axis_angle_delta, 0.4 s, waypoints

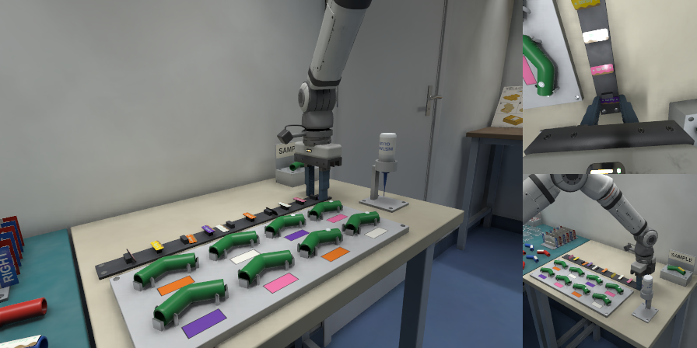R 662 -132 17, 0 0 -100, 99 17 0, 34. Camera 113 238 235, 89 -37 -25, -39 -92 -4

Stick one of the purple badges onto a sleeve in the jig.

position: -0.3 0.2 1.6; rotation: 0.01 0.05 -1.00 2.0; gripper: 3.2
